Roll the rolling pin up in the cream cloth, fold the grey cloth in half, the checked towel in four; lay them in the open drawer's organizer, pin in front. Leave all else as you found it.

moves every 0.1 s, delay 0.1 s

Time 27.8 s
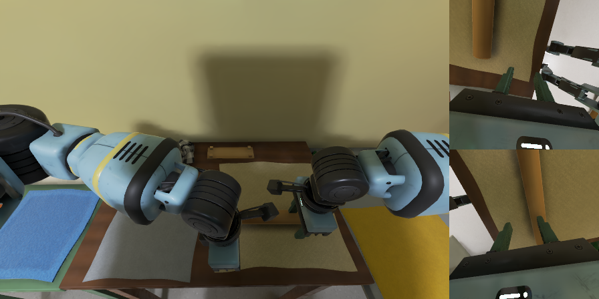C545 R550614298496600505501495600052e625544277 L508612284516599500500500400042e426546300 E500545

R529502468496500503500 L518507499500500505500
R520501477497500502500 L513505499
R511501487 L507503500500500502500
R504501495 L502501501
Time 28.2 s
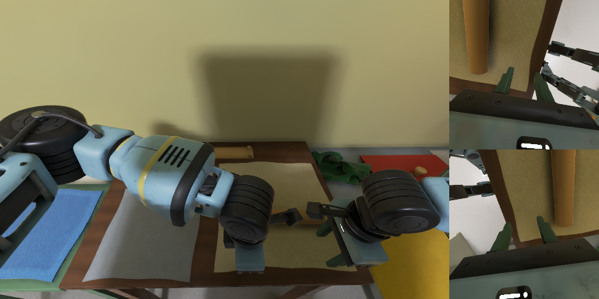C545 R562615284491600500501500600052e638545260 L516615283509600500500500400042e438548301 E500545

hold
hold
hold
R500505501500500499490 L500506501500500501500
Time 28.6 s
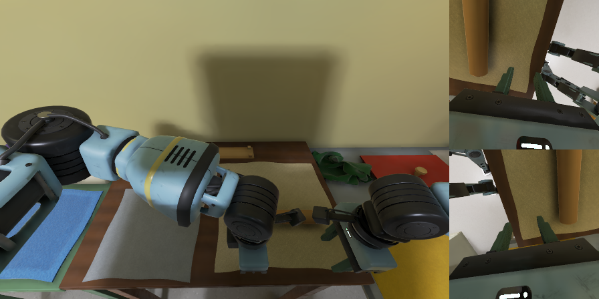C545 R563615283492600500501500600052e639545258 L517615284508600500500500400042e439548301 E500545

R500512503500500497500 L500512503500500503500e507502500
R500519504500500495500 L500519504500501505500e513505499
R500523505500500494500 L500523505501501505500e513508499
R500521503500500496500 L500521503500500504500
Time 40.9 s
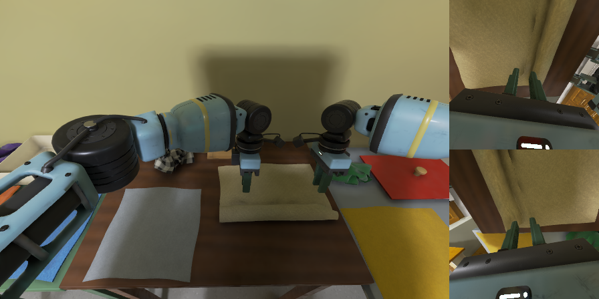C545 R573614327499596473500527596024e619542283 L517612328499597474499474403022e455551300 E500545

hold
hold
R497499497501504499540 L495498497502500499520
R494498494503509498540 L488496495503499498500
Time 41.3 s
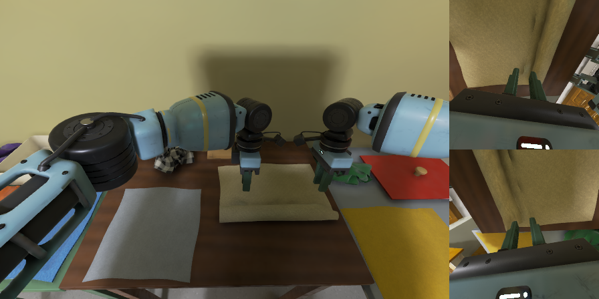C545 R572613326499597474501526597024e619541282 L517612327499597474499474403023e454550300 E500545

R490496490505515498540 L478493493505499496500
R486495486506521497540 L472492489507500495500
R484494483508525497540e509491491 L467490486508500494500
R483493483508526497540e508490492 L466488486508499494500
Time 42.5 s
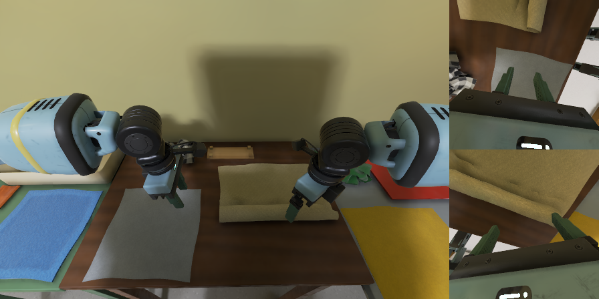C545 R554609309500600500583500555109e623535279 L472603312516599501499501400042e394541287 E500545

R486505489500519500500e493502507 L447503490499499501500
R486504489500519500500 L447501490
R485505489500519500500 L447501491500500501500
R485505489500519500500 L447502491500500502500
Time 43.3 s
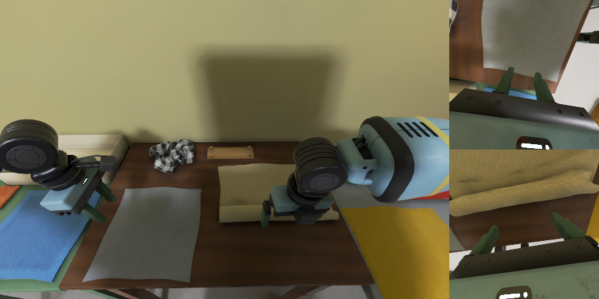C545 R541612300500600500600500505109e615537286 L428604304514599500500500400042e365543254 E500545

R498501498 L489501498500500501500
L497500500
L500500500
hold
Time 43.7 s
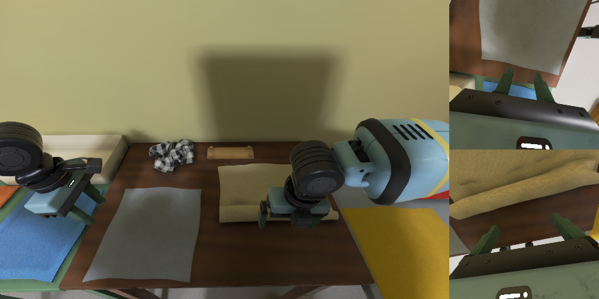C545 R540613299500600500600500499109e613538287 L424604303514599500500500400042e362544249 E500545

R500503500
R500517502e498507502
R500532504e496514504
R500535503e495517504
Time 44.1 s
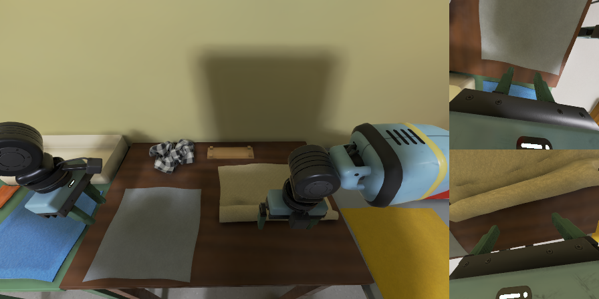C545 R540618300500600500600500499109e613539287 L424604303514599500500500400042e362544249 E500545

R500528502e496515503
R499514508e498508502
R500504514e497502502 L500500500
R500494517e499496501
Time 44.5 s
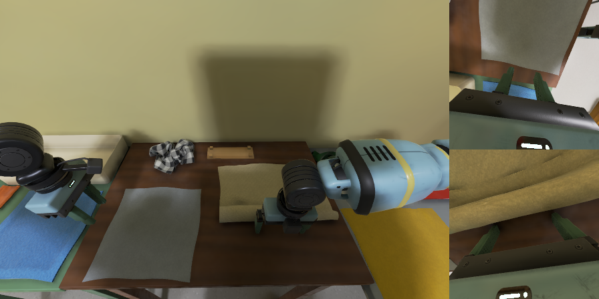C545 R540628302500600500600500499109e611545289 L424604303514599500500500400042e362544249 E500545

R500488516e499492501
R500486517
R500487518
R500489520
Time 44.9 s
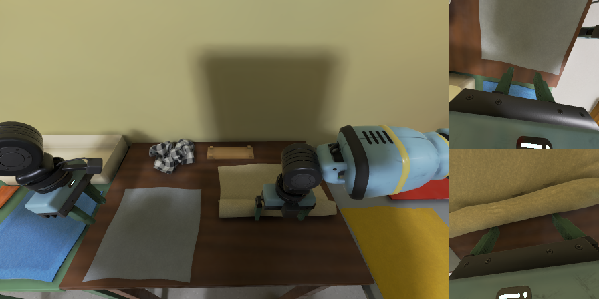C545 R540623309500600500600500499109e610543289 L424604303514599500500500400042e362544249 E500545

R500491524
R500495528
R500498529
R501501530e489500506
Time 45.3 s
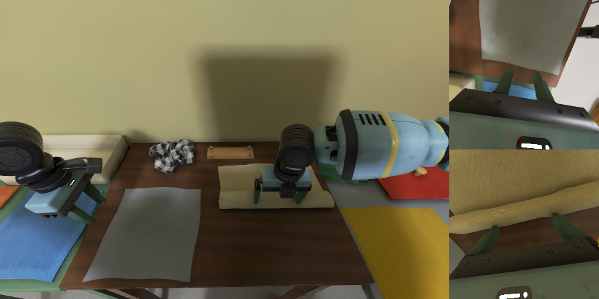C545 R540619320500600500600500499109e608541291 L424604303514599500500500400042e362544249 E500545

R501502528e489500506
R501497519
R501491506
R500487492
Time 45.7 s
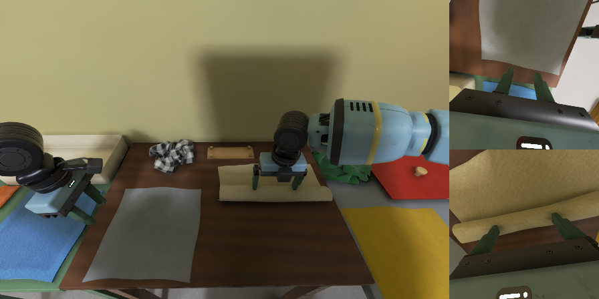C545 R541617330500600500600500499109e604540292 L424604303514599500500500400042e362544249 E500545

R500488480
R500494472
R500500470
R500503479e507498496
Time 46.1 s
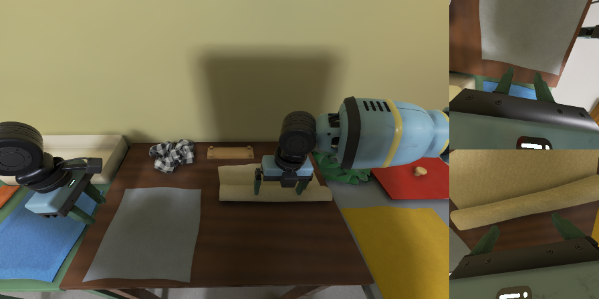C545 R541614321500600500600500499109e607539290 L424604303514599500500500400042e362544249 E500545

Re501497499
hold
hold
hold
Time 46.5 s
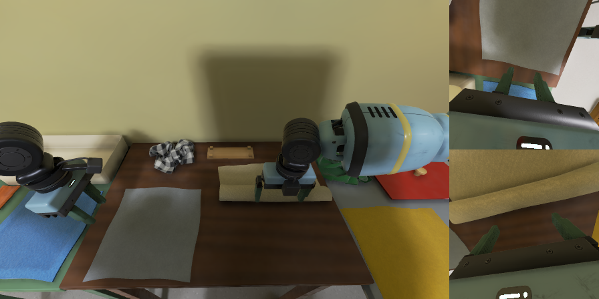C545 R541614317500600500600500499109e609538290 L424605303514599500500500400042e362544249 E500545

hold
R500515496
R500529493
R500532494
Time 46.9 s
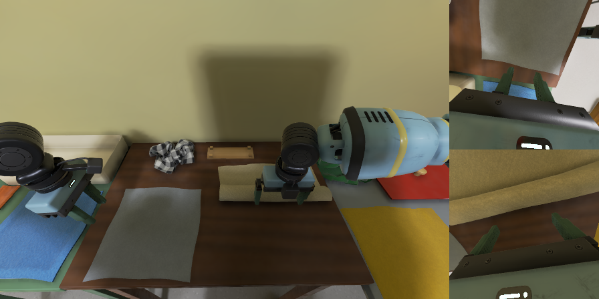C545 R541619316500600500600500499109e609539290 L424605303514599500500500400042e362544249 E500545

R500525499
R500515507
R500504515
R499494517e495495503
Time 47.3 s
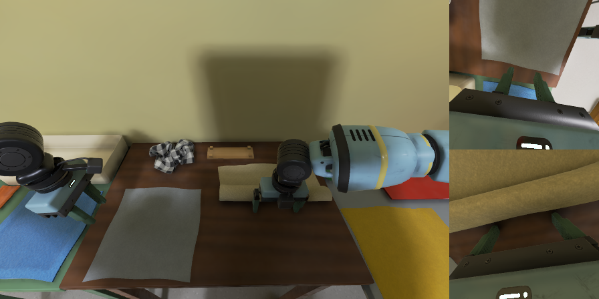C545 R541628317500600500600500499109e608546291 L424604303514599500500500400042e362544249 E500545

R500488516e497491502
R500486516
R500487518
R500489521
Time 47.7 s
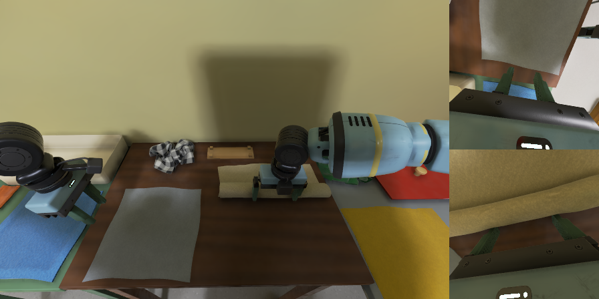C545 R541623325500600500600500499109e606543292 L424604303514599500500500400042e362544249 E500545

R500491524
R500494527
R500498528
R501502529e485502507
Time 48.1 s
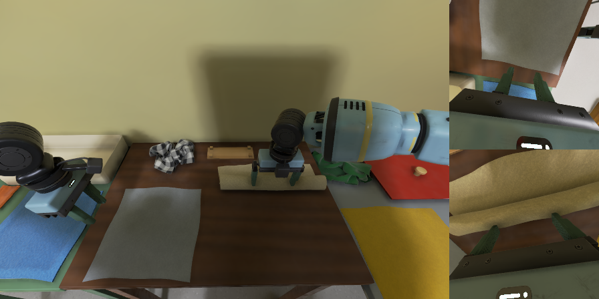C545 R541619335500600500600500499109e602542294 L424604303514599500500500400042e362544249 E500545

R501503528e484502507
R500498519
R500492507
R500487492500500500500
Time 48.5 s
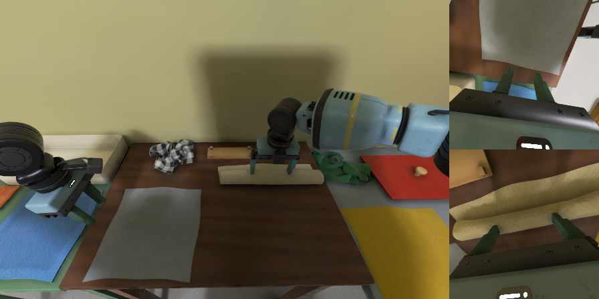C545 R541618345500600500600500499109e597543296 L424605303514599500500500400042e362544249 E500545

R501487480
R501494472
R500501470
R500503479e508496496
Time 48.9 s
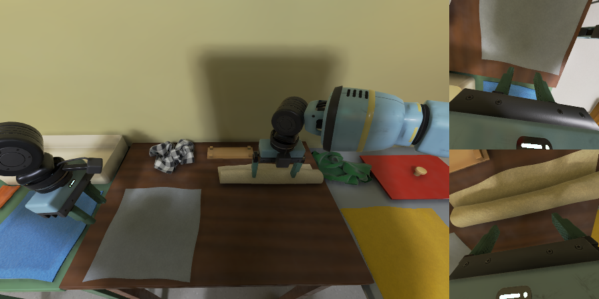C545 R541614336500600500600500499109e601540294 L424604303514599500500500400042e362544249 E500545

hold
hold
hold
hold
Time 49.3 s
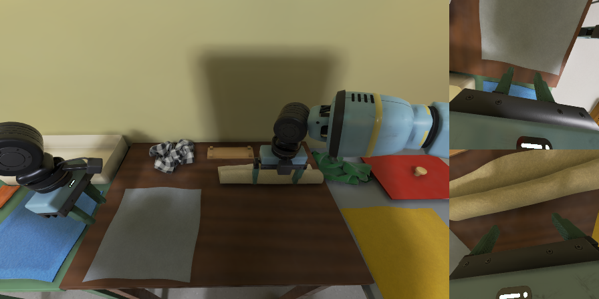C545 R541614332500600500600500499109e603539293 L424604303514599500500500400042e362544249 E500545

R500516499508500500500
R500531497514500500500
R500533496511500500500
R499525500
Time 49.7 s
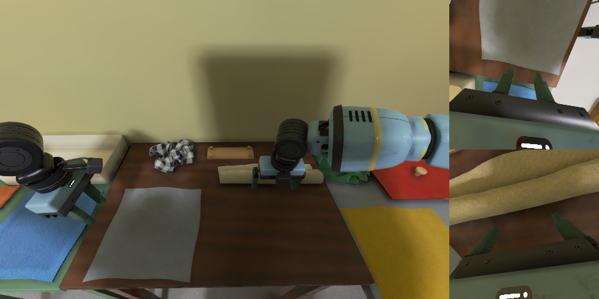C545 R541623332500599512600500499109e605542292 L424604303514599500500500400042e362544249 E500545

R499515508
R500504515
R500494517
R500488515e496493502
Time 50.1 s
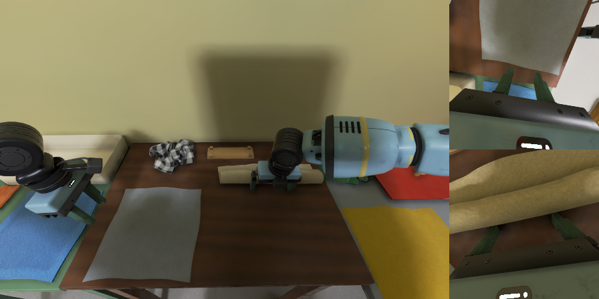C545 R541628336501599514600500499109e603546293 L424604303514599500500500400042e362544249 E500545

R500486516e494491503
R500488517
R500490520
R500491524
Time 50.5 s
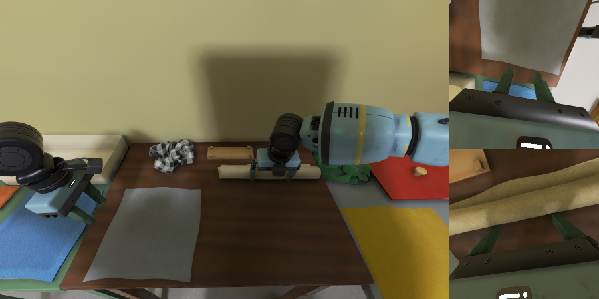C545 R541622343500599513600500499109e601543294 L424604303514599500500500400042e362544249 E500545

R500494527
R500498528
R501502529
R501505528
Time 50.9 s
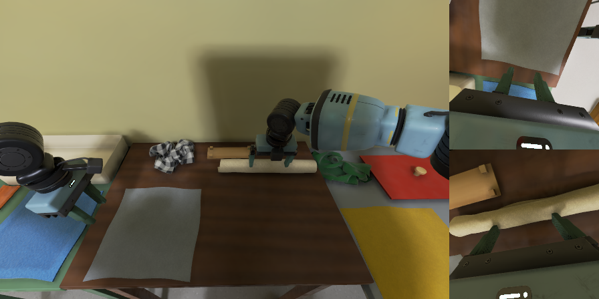C545 R541619355500599514600500499109e596544297 L424605303514599500500500400042e362544249 E500545

R500506517e487503504
R500506505
hold
hold
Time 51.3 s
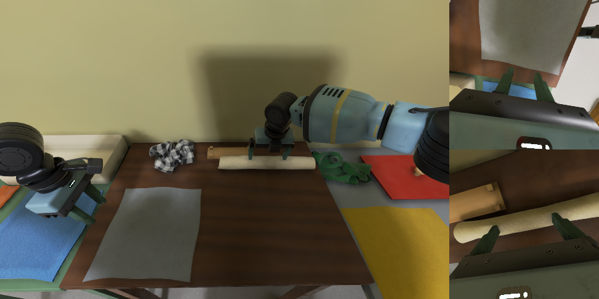C545 R541618361500599514600500499109e591544298 L424605303514599500500500400042e362544249 E500545

R500503500499500500490
R499499499499499500490
R493493495500495500490
R486487488500490500490
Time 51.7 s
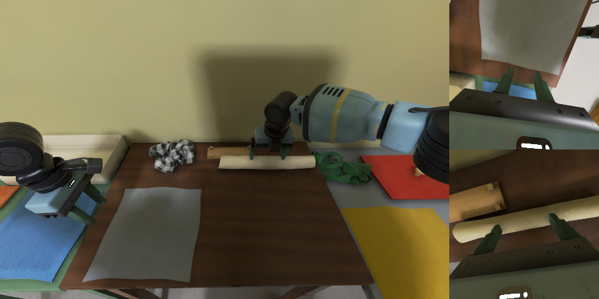C545 R540617360500599513600500502099e591543298 L424604303514599500500500400042e362544249 E500545

R478485480499483500460
R471486473499478499460
R464488467499474499467e494488501
R461489464499472499500
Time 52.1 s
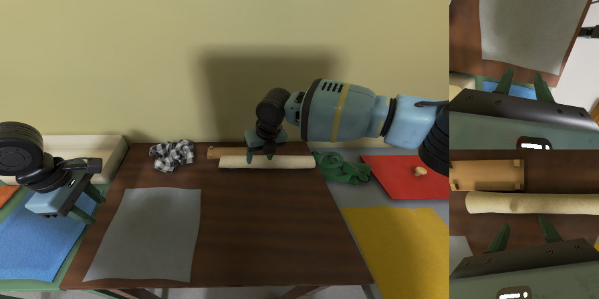C545 R530612351497599512596499527054e591541298 L424604303514599500500500400042e362544249 E500545

R461491463499471499500 L500501500
R461494463498471499500 L500502500
R461497463498471499500 L500504500500500501500
R461501463499471499500e477500505 L500507500
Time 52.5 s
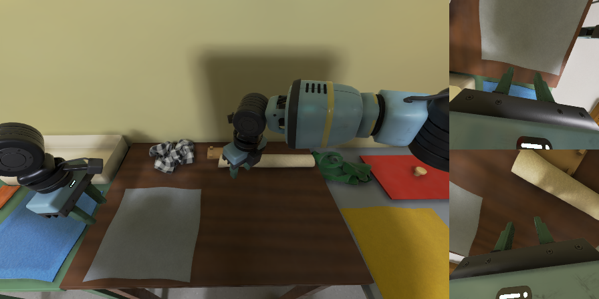C545 R512608335494599509576499565042e585538299 L424605303514599500500500400042e362544249 E500545

R461506463499471500500e474502505 L501509500500500502500
R461509463498471500500e473503504 L501511500500500503500
R462511463498472499500 L501512500500500503500
R462512463499472499500 L500512500500500502500e502498505
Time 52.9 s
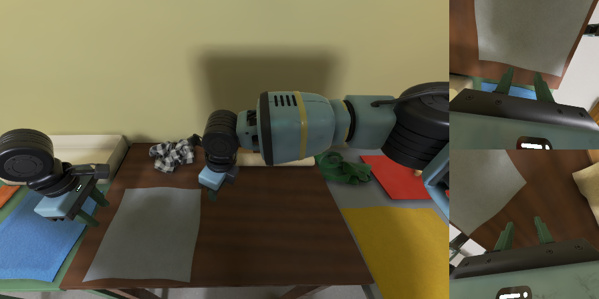C545 R496611319492600504541499591042e575538301 L424609303510599500500500400042e363545250 E500545

R465511467499474500500 L500511499500500502500e502500504
R471509472499478500500 L500509500e502503503
R479506480500485500500 L501507500500500501500e502503503
R487505487500491500500 L501505500500500501500e501500503
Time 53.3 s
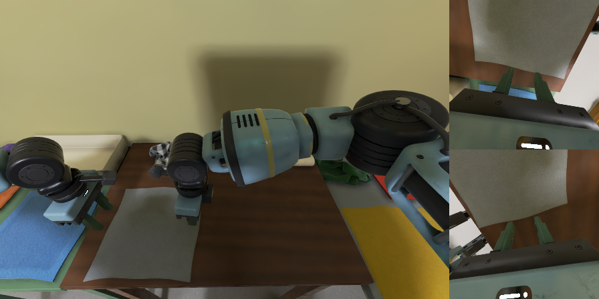C545 R482615306493600500506500600042e561542302 L424614303508600500500500400042e364546252 E500545

R494502495500495500500 L500502500
hold
R500499500
hold
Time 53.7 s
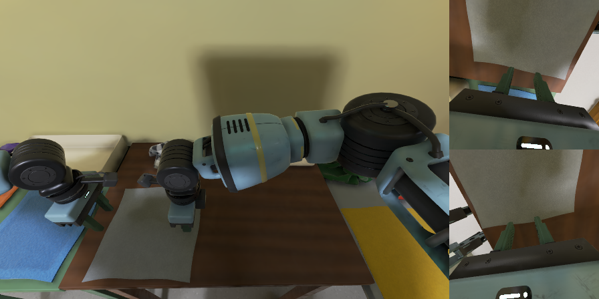C545 R479616303493600500499500600042e558542301 L424614303507600500500500400042e364545253 E500545

hold
hold
R501506500500500499500 L501506500500500502500
R502513500500500497500 L502513500500500503500
R503520500499500496500 L503520500500500504500
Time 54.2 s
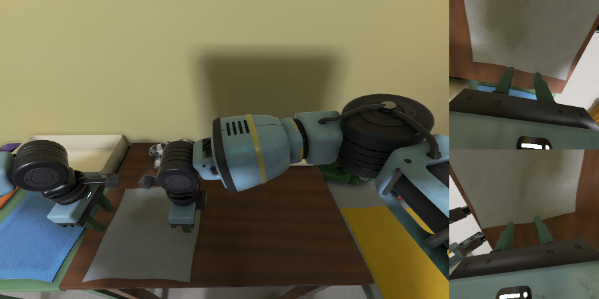C545 R480617303494600500499500600042e558543301 L424616303505600500500500400042e364545254 E500545

R504524500500501496500 L502524500500500504500
R504522500500501497500 L502522500500500503500
R502516500500500498500 L501516500
R501510500 L500510500
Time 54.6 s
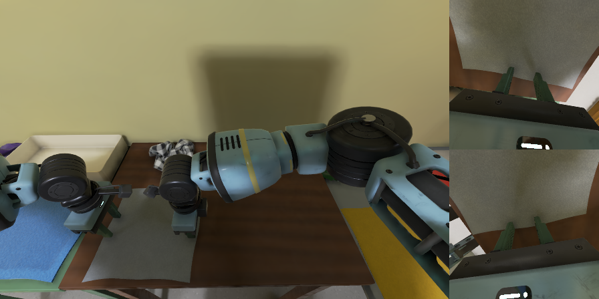C545 R481626303499600499500501600042e555548301 L425625303500600500500500400042e367548258 E500545

R500505500 L500506500
R500504500
hold
hold
R500503500500500500495 L500502500500500500495
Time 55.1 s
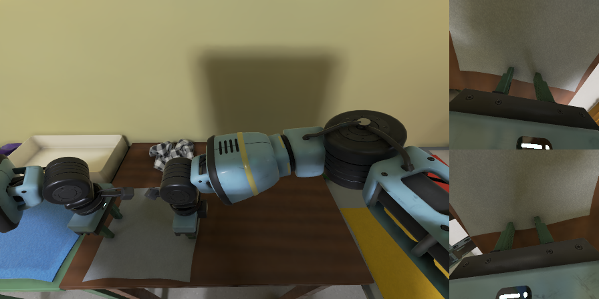C545 R481628303500600500500500600042e554549301 L425627304500600500500500400042e367549259 E500545

R500502500
R500502500499500500495 L500502500500500500495
R500502500499500500495
R500502500500500500495 L500502500499500500495
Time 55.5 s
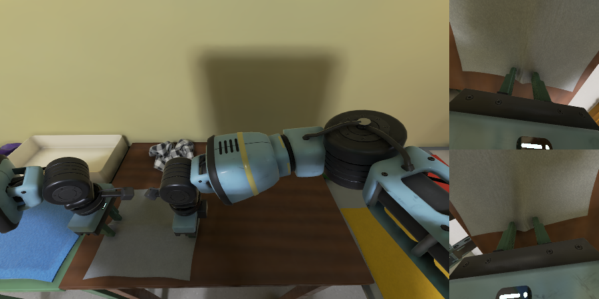C545 R481628303500600500500500600033e554549301 L425627303500600501500501400033e367549258 E500545

R500502499500500500495
R500502499500500500495 L500502500500500500495
R500502500500500500495
R500502500499500500495 L500502499500500500495
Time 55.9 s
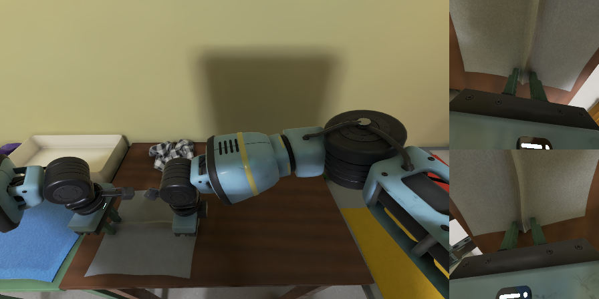C545 R481628303500600500500500600024e554549301 L425627303500600500500500400024e367549259 E500545

R500502500499500500495
R500502500500500500495 L499502500500500500495
R500502500500500500495
R500501500500500500492 L499501501500500500493
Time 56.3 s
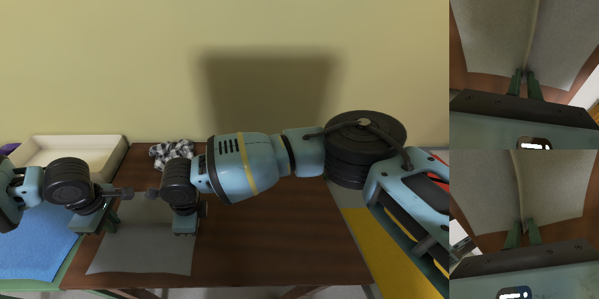C545 R481628303500600500500500600014e554549301 L425627303499600501500501400014e367549259 E500545

R499496504501500500493 L498496504501500500493
R498488508502500500500e499489500 L497488508502500499495
R496475515505499501495e500480500 L496475515504500498500
R495465521507499502500e501475500 L494465521507500498500
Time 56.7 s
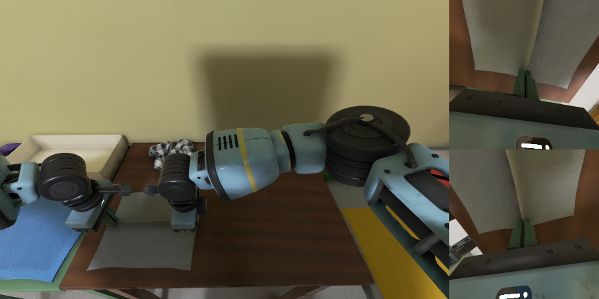C545 R480624306499600502500498600003e554548301 L424623306500600503500503400002e367549258 E500545

R493460528510499502500 L492459528510500498500
R492460534513500502500 L491458533513500498500
R489462540517499502500 L489461539517500498500
R488467543519499502500 L488467542520500498500
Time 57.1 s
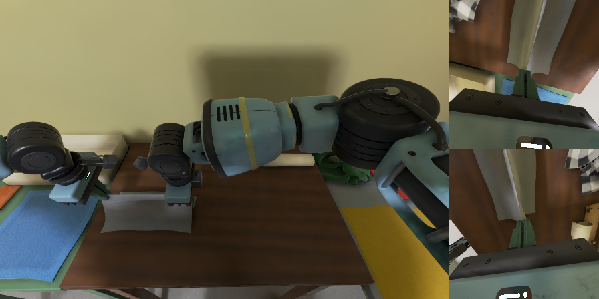C545 R477608319496598519500481598002e554537301 L421606318504598519501519402002e365544255 E500545

R488478535519499503500 L488479535519500498500
R490492523517499502500e493489497 L491492523517501499500
R495511503511499501500 L495510503511501499500e493503484
R498525485 L497525484
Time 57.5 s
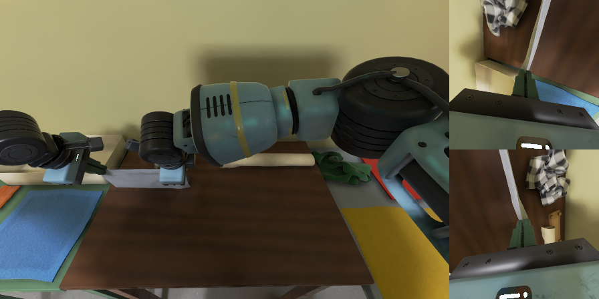C545 R473600331493590543499457590002e551530299 L416599331506590544501544410002e363543250 E500545

R499533471498500501500 L499533471498500500500
R500537464494500500500 L500538464494500500500
R501533466494500500500 L500533465494500500500
R501529469496500500500 L500529468495500500500
